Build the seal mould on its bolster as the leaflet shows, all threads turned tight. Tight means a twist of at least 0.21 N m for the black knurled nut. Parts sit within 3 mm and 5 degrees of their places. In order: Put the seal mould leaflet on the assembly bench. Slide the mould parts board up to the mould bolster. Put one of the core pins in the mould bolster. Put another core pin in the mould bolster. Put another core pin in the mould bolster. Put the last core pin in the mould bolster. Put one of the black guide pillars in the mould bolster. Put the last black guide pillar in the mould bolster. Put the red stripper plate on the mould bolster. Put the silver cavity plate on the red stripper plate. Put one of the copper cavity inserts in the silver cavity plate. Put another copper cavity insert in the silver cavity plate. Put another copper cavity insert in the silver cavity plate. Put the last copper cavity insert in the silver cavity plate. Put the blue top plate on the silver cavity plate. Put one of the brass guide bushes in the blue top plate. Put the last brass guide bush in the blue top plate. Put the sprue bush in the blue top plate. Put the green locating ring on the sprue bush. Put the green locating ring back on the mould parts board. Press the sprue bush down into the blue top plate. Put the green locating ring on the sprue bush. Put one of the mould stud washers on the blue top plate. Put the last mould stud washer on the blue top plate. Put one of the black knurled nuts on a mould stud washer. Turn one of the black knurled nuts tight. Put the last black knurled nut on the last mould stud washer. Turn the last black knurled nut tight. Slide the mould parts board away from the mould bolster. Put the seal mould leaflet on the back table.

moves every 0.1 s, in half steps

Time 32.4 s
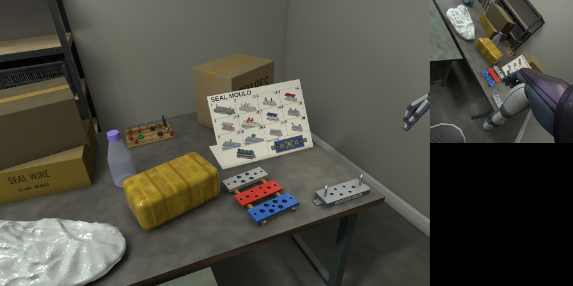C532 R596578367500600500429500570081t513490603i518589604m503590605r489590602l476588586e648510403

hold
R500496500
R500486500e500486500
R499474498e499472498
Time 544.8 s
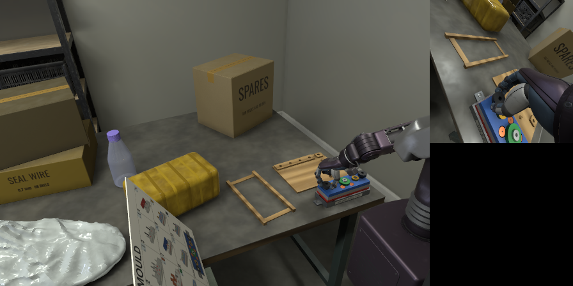C532 R580670444500600500425500567020t513521604i520552605m505555605r491534555l482533549e660604417

Rt504537483i497482492m499484492r500500498l501500498
R500500500500502500500t504536483i497481492m499482492r500500498l501500498
R500500500500514500500r500500498
R499500502500528500500t503535482i499480491r500500498l500500498
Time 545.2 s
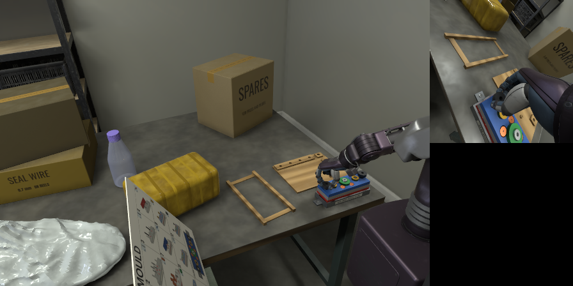C532 R580670444500600500428500569016t516524604i515553605m501553604r491534552l483533547e660604417

R499500502500536500500t500534483i501478491r500500498l500500498
R500500500500538500500
R498500499500538500500t495533483i502478490m504485492r500501498l500501498e478492509
R498500499501536498500i497482492m504484491r500501498
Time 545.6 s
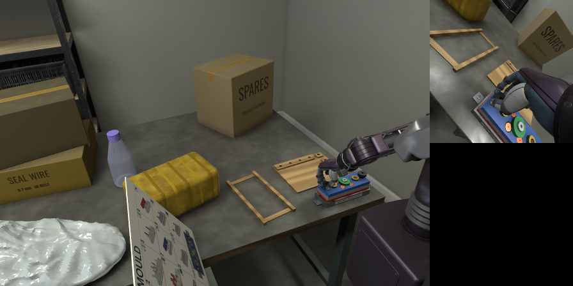C532 R580670444499600500448500585013t518526604i520549605m501553605r492534550l482533545e656604419

R498500499501536498500t495532483i497485493m503482490r500501498
R497500501500538500500
R501500504500538500500t498532484i497490495r500501499l500501499
R501500504500538500500t500532484i497496498r500501499e467488510
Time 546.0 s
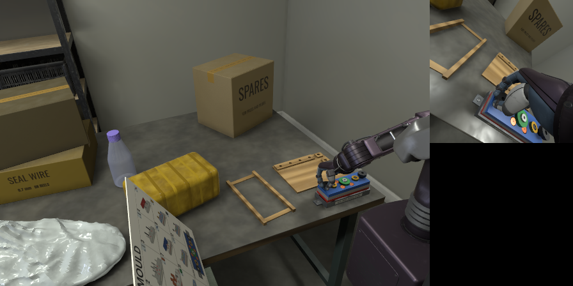C532 R579670443499600500471500596010t512526603i521542602m510555605r492535548l482534543e650603421

R501500504501536498500e460478506
R500500506501536498500t504532484m494479490e457468502
R502500507501538498500e451468501
R501500504500536500500e454466497
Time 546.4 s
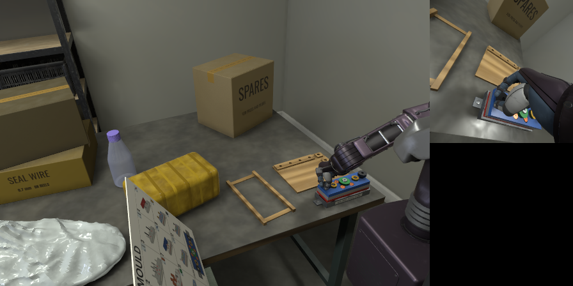C532 R578670444500600500497500600010t510527603i519543602m510555605r492536547l482535543e641597422

R501500504500522500500
Rt506531484m494479489
R503500503501502498500
hold
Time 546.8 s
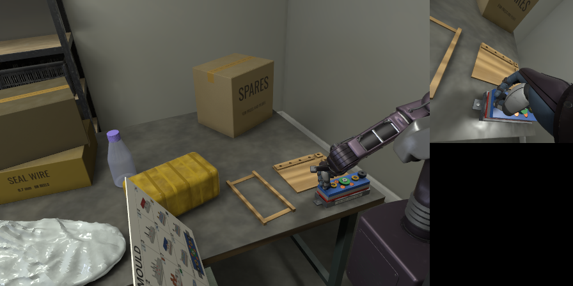C532 R578670444500600500506500600009t512527603i519543602m508555605r492536547l482535543e637595422

Rt503532483i498493498m497475487
Rt499516494i499498500m499486495
Rt497498500i501501500m501500500
Rt497495500i501504500m502502500
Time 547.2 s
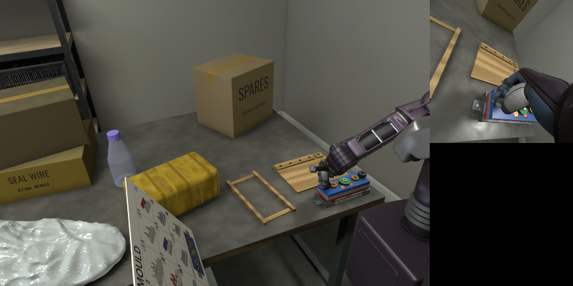C532 R578670445500600500507500600006t517530603i519541602m506555605r492536547l482535543e637595422

Rt497494500i501506500m501504499
Rt496488501i502516502m501510500r500500501l500500501
Rt496487501i502520503m500510500r500499504l501498502
Ri500519502m499504500r500499503l500498504
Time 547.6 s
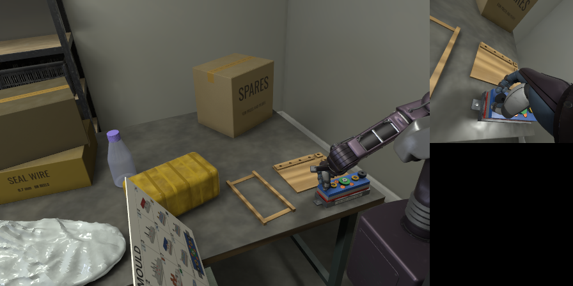C532 R579670445500600500507500600029t513518604i521556604m507564605r492536549l482534544e637595422

Rt499497501i499508501m498499500r500498505l500499503
Ri499501501r500500503l500500502
Rr500500503l501500501
Rr500500502l500500501
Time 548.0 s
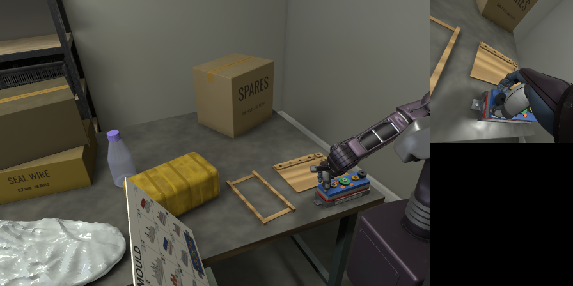C532 R579670445500600500507500600037t512515604i520564605m505564605r492534553l482533547e637595422

Rr500499502l500500501
Rl500500501
Rl500500501
Rl500500501
R501498498500496500500l500500501
R507498498500476500500l501500501
R511496497500452500500
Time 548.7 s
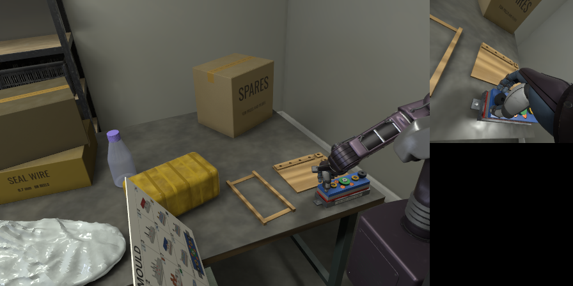C532 R579670445500600500500500600036t512515605i520563606m505564605r492534555l482533549e640595421

R509498497500438500500e565506482
R503498497500436500500l500500501e561510482
R499498497500436500500e561528487
R498500499500438500500
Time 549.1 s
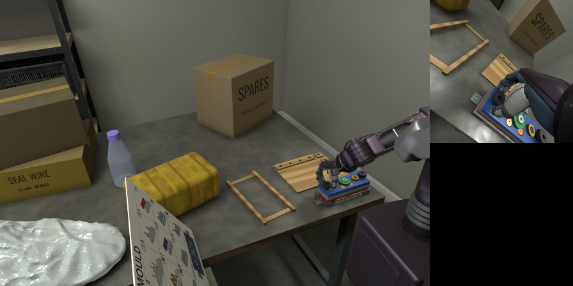C532 R580670444500600500462500592036t512515605i520563606m505564605r492534555l482533550e653598418

R500500500500438500500
R499500497500442500500t500505500i500494500m500495500e537524489
R497498497501462503500
Rt500505500i500494500
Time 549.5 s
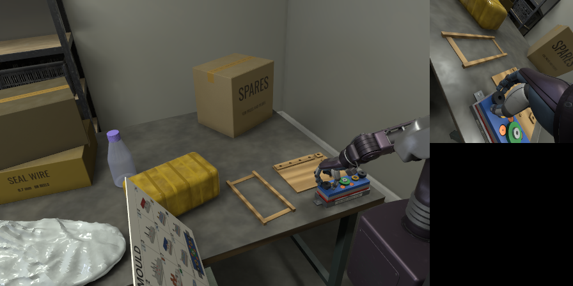C532 R580670444500600500426500568029t512518605i520559606m505560605r492534555l482533550e660603416

Rt500505500i500493500m500495500
Rt500502500i500494500
Rt500499500i500493500m500496501
Ri500498499m500495500
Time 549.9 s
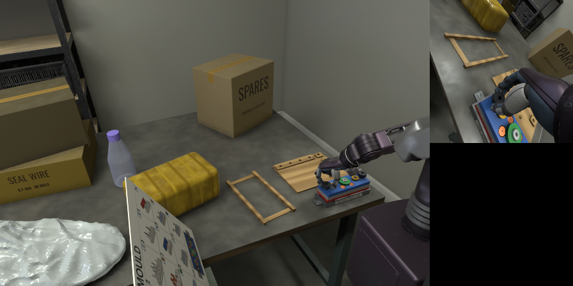C532 R580670444499600500426499567022t512519605i520553606m505555606r492534555l482533550e660603416

Rt502516496i499492497m500494498r500500499l500500499
Rt504531489i497486494m499489494r500500498l500500498
Rt505540480i496480491m499484490r500500497
R500498500501502498500t505538481m499483491l501500498
R500500500499514497500i499478491r500500498l501501498
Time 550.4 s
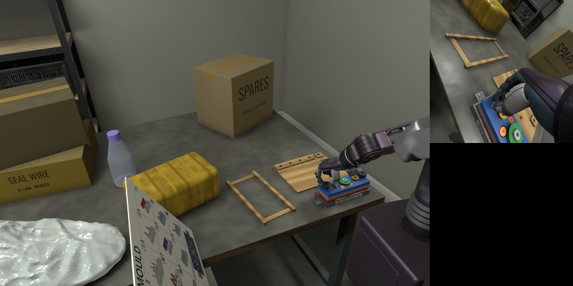C532 R580670444500600500426500567018t514523604i514553605m504554604r492534553l482533548e660603416

R501500503501528498500t503537481i502477490r500500498
R499500502500536500500i502476490r500500498l500500498
R497500501500538500500
R498500499500538500500t502537481i497479491r500500498l500500498
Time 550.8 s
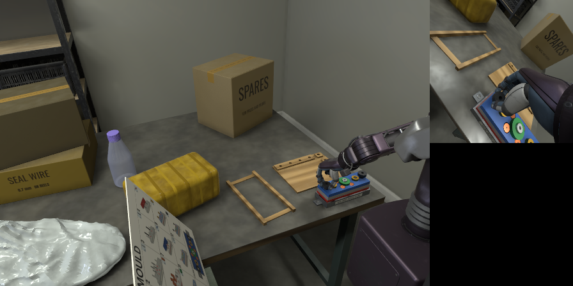C532 R580670444500600499443500582017t513523604i520551605m504554604r492534550l482533546e657603418

R498500499502536501500
R498500499501536498500i495484492m500482491r500501498l500501498
R499500504501536498500i494492496m500480490
R499500504500538500500m502478489e467490510
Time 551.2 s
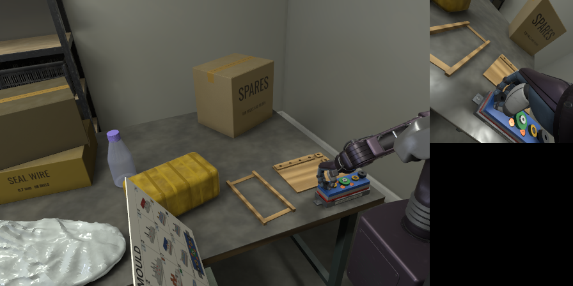C532 R579670443500600500465500594013t509525604i520545604m499555605r492534548l482534544e652603421

R501500504500538500500t508535482i497489495r499501499l500501499
R501500504501538498500e460478508
R499500504501538498500e453470503
R499500504500538500500e452464499
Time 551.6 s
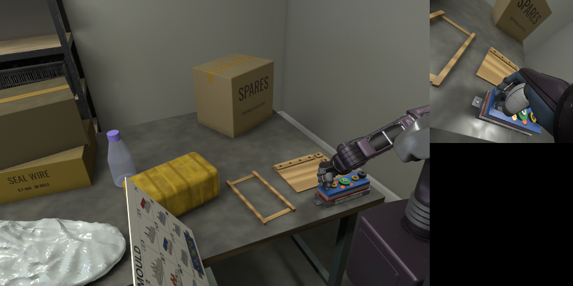C532 R579670444500600500490500600013t509525604i520544603m499556605r491535547l482535543e644599422

R499500504500536500500e453466497
R499500502501524498500
Ri498492496m505477488r500501499
hold
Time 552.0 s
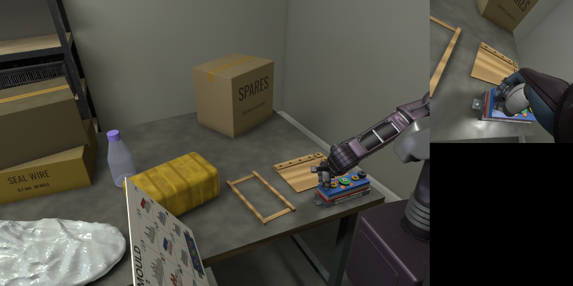C532 R578670444500600500507499600012t508525604i520543603m500556605r491535547l482535543e637594422

hold
hold
Rt504520493i498496498m502487495
Rt499500500i499500500m500499500
Rt500498500i500502500m499502500
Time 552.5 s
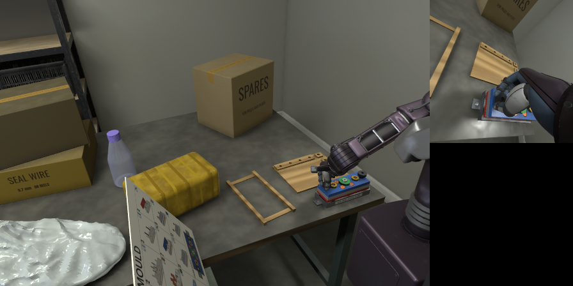C532 R578670444500600501507499600014t508523604i520543603m502557605r491536547l482535543e637594422

Rt501496500i501504500m499504500
Rt503491500i502516501m500510500r500500501l500500501
Rt504491500i502520502m502509500r500498505l501497503
Rt503495500i499518501m503503500r500499504l500499503
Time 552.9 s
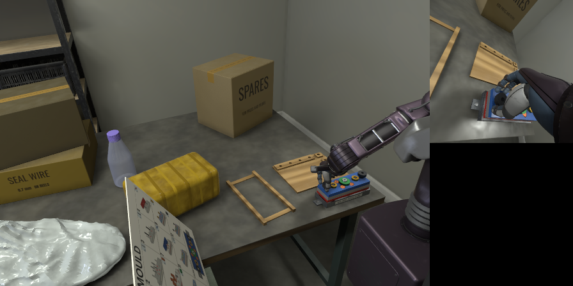C532 R579670444500600500507500600034t510515604i522557604m502566605r491535548l482534544e637594422

Rt502500501i498507501m503497500r500498504l500499505
Ri498500501r500500504
Rm501498500r500500504l501499503
Rt501501500l501499502
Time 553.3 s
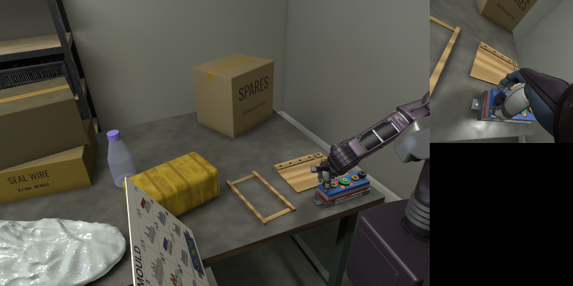C532 R579670444500600500507500600036t512515605i520563606m505563605r492534554l482533549e637594422

hold
Rr500500501
R501500498500496500500
R507498498500474500500
R511498499500452500500e559502486
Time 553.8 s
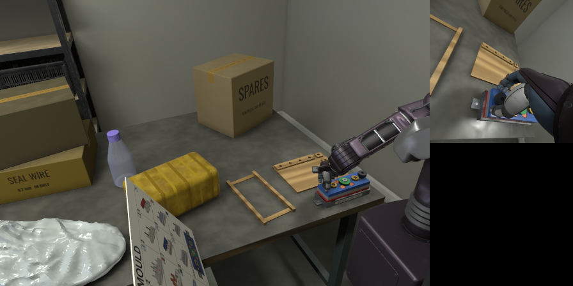C532 R579670444500600500500500600035t512516605i520563606m505563605r492534555l482532550e640595421

R509498499500440500500e563506483
R501498496500436500500e566522486
R499498497500436500500
R498500499500436500500
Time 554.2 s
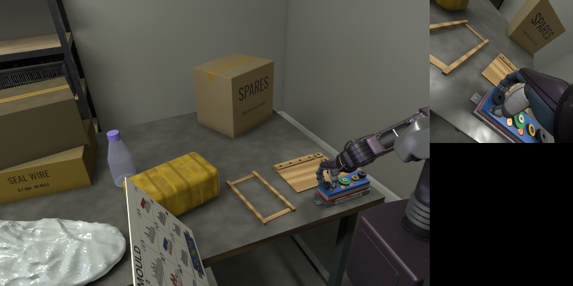C532 R580670444500600500457500590035t512516605i520563606m505563605r492534555l482532550e652598418

R498500499500438500500e548528489
R499498497500442500500t500505500i500494500m500495500
R498498499500462500500e525518494
Rt500505500i500494500m500495500
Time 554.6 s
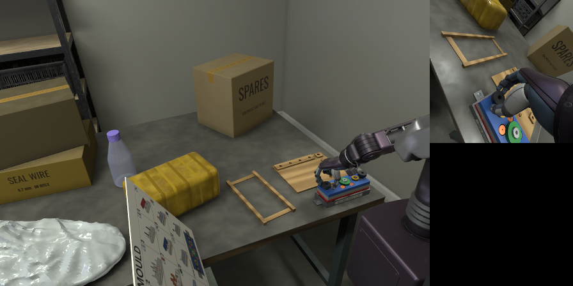C532 R580670444500600500426500568028t512519605i520558606m505559605r492534555l482532550e660602416

Rt500505500i500494500m500495500
Rt500500499i500494500m500495500
Rt500500499i500493500m500495500
Rt501507499i500496499m500498499
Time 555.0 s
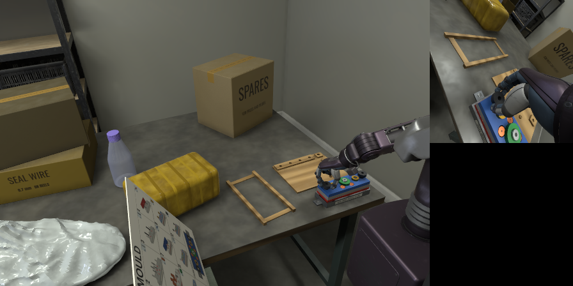C532 R580670444500600500426500567023t512519604i520553606m505555606r492534555l482532550e660603416

Rt502521494i499491496m500493496r500500498l500501499
Rt504532488i497486494m500488494l501500498
Rt504534485i497484493m499485493r500500497l501500498
R498498499500502500500i497483493l501500498
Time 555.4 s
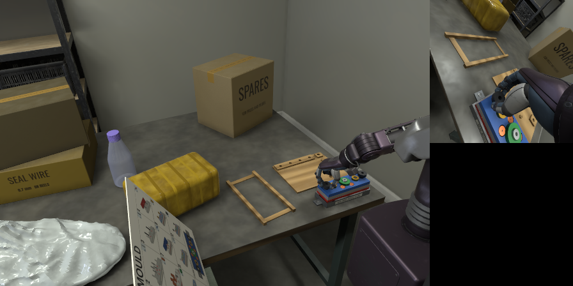C532 R580670444500600500426500567018t513523604i520552605m504554605r492534553l483533548e660603416

R498500499500514500500r500500498l500500498
R498500499500528500500m500484493r500500498l500500498
R498500499500536500500r500500498l500500498
R497500501500536500500
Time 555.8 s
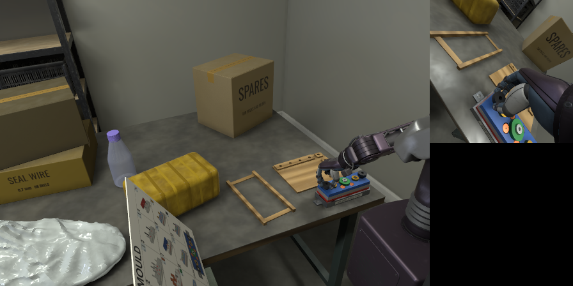C532 R580670444500600500440500580018t509523604i521551605m504555605r492534551l482533546e658603417

R497500501500536500500i496485494m501483492r500500498l500501498
R498500499500536500500
R498500499500538500500t510532486r500501498e472488509
R498500499501538498500
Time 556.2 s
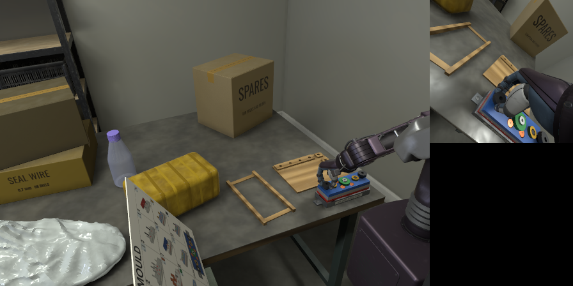C532 R580670444499600500459500591017t506523603i520550605m506556605r492534549l482534544e654602420

R497500501501536498500t514532486l500501499
R497500501500536500500
R497500501500538500500t518533486m498481491r500501499
R496500501500538500500e458482507
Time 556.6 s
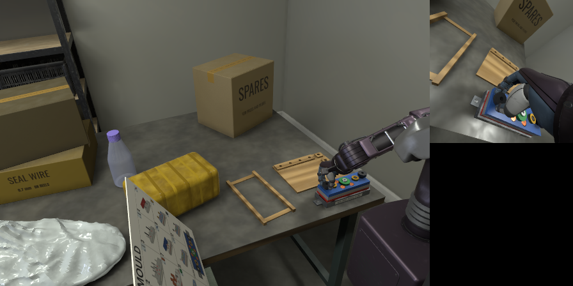C532 R579670444499600500487500599017t503523603i520549605m506556605r492535548l482535543e647601422

R496500501501538498500t520533485e451468502
R496500501501534498500e452466499
R497500501500522500500t521534484r499501499
hold
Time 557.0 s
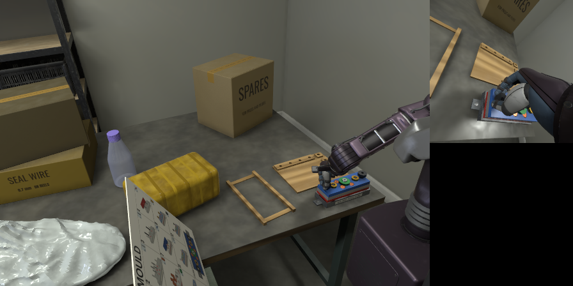C532 R578670445499600501506499600002t522535600i519545603m506555605r491536547l482535543e639596422

R500500500498504499500t509530485i498490495m498479489
R503500491t494514493i499488495m498484493
hold
Rm499486494
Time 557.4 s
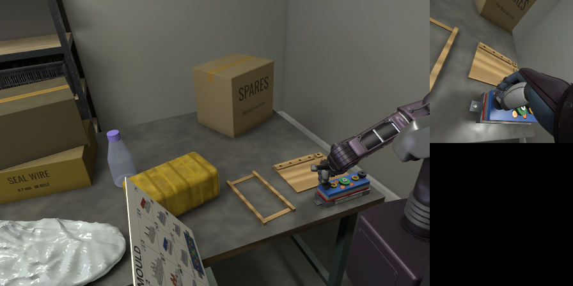C532 R579670446500600501508499600000t523542598i521546604m504551604r491536547l482535543e638596422

R499498489t494514493i496485494m500484493e494494498
R499496489e494484494
R499496489t495511495i495487495m501486494r500500501e494484494
Rt492497501i495497498m503494497r500500503l500500502
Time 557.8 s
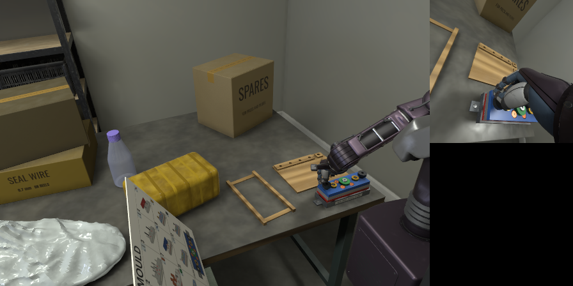C532 R579670445500600501508499600000t522543599i522547605m504551605r491536547l482535543e637594421

Rt491479505i497511500m502506499r500498506l501498506
Rt490473506i500515500m501512500r500498507l500499504
Rt488469506i501514500m501512500
Rt487468504i500508500l500500501
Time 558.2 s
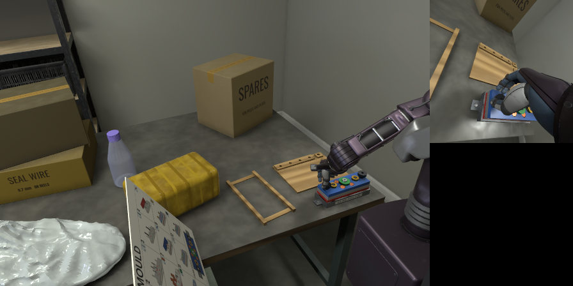C532 R579669444500600500508500600030t515520604i521562605m505563605r491534554l481534548e637593421

Rt489475500m500502500r500500501
R498500499t498495500l500500501
Rt503506500m500499500l500500501
Rt504510501
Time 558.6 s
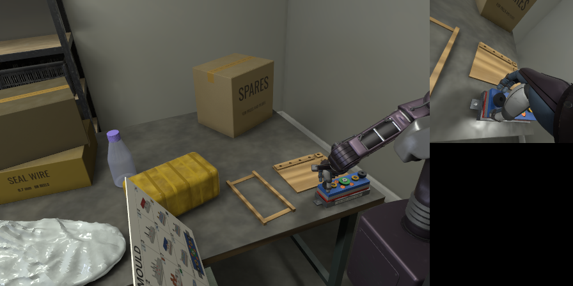C532 R579669444500600500507500600040t511511604i520563605m505564605r491534555l481533549e637593421

Rl501500501
hold
hold
R499492497
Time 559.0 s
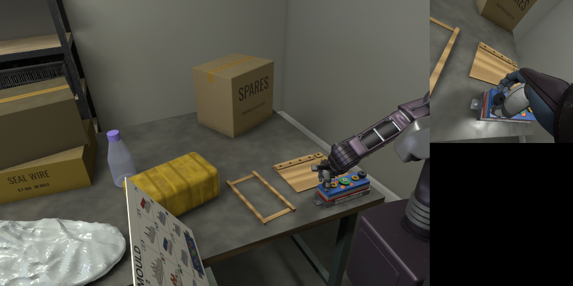C532 R579669444500600500507500600035t512515605i520563605m505564605r491534555l482533550e637593421

R499484497
R498480499e501484490
R498482499e497480489
R499488497e498486493
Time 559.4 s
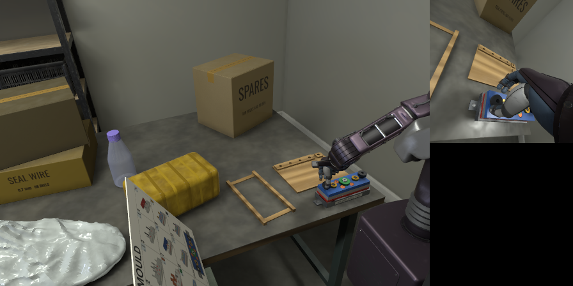C532 R579666444500600500507500600035t512516605i520563605m505564605r491534555l482533550e638590419

Re499494497
hold
R498500499
hold
R499496497500496500500
R501490498500490500500
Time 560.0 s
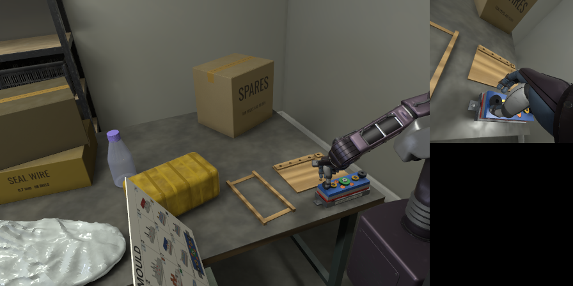C532 R579666444500600500507500600035t512516605i520563605m505564605r491534555l482533550e638590419

R501488498500480500500
R501492498500470500500
R500496500500462500500
R500498500500460500500
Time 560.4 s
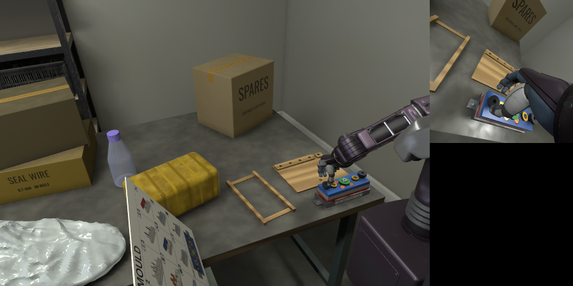C532 R579664444500600500487500599035t512516605i520563605m505564605r491534555l482533550e644590418

R499498497502460501500e535506489
R501498498502460501500
R501498498500460500500e539518492
R501498498500460500500e543532498
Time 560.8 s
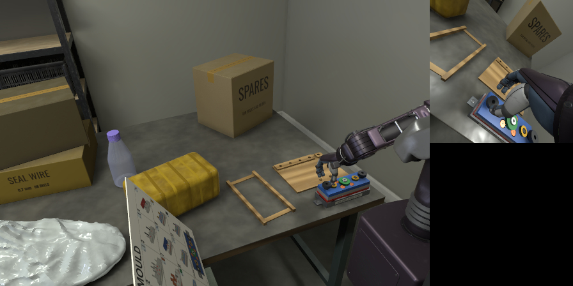C532 R580664444500600500459500591035t512516605i520563605m505564605r491534555l482533550e652593416

R501500498500460500500
R500500500500460500500
R500500500500460500500
R500500500500464500500
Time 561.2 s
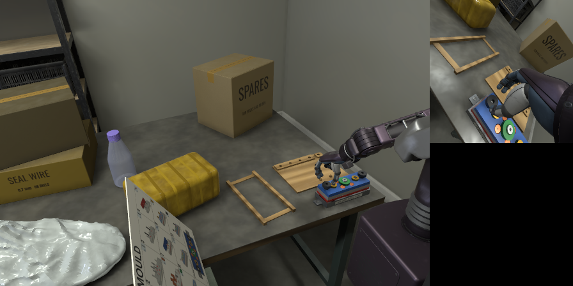C532 R580664444500600500435500576035t512516605i520563605m505564605r491534555l482533550e658597415

R501504498500470500500e520520498
R501508498500480500500
R501510498500490500500e509522503
hold
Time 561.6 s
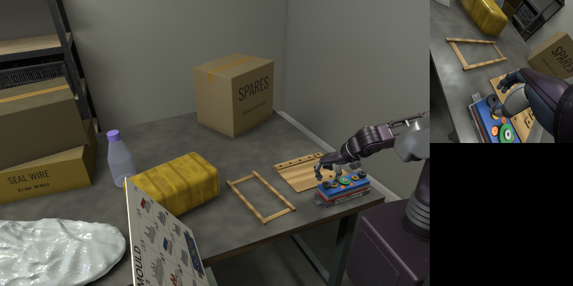C532 R580665444500600500424500565035t512516605i520563605m505564605r491534555l482533550e661600415

hold
hold
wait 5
R499508497
R499516497
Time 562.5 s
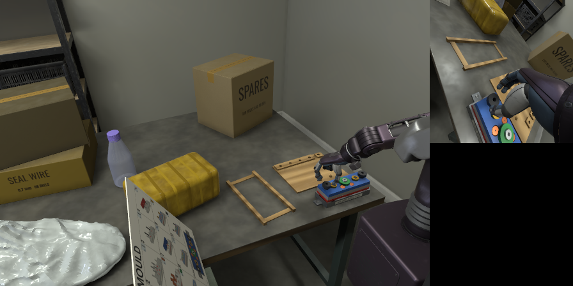C532 R580666444500600500424500565035t512516605i520563605m505564605r491534555l482533550e661601415

R498520499
R498516499
R499510497
hold
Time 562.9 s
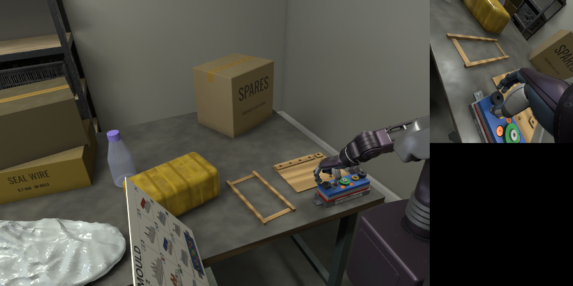C532 R580669444500600500424500565035t512516605i520563605m505564605r491534555l482533550e661603416

hold
hold
R498502499501502498500
R500502500501506498500t500505500i500495500m500495500
R498502499
